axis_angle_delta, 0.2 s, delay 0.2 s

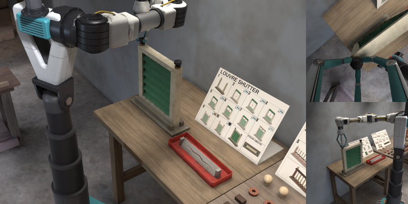R 625 -7 381, -1 0 -100, -100 3 0, 27, tips 0 -21 198, 17 9 198, -16 12 198. Base. Camera -870 -965 1206, 71 42 -56, 52 -86 0

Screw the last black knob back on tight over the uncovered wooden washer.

position: 0.0 0.0 0.1; rotation: -0.01 -0.01 -1.00 58.7; gripper: 6.0; thumb: 0.0 4.5 -2.2; index: -5.4 -3.0 -3.5; middle: 5.1 -3.5 -3.5
base: 0.0 0.0 0.0
